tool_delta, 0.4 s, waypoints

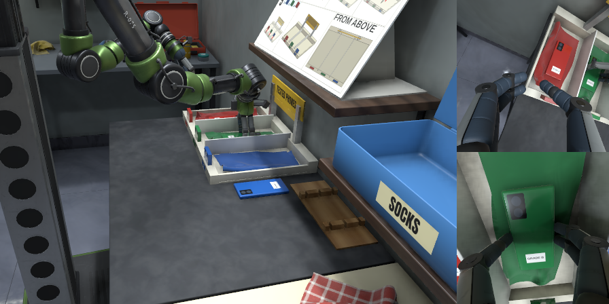R 76 600 1249, 3 100 -1, 21 -2 -98, 64, tips 0 -41 145, 12 41 146, -12 41 146. L -128 462 1460, 48 87 12, 52 -17 -84, 21, tips 0 20 145, 12 -18 146, -12 -18 146. Base. Camera 625, 2 47 88, 100 -3 0

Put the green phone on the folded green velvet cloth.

R500500500500500500513t500493501i500506500m500505500 L500500500500500500501t500500500i500500500m500500500 B500500500
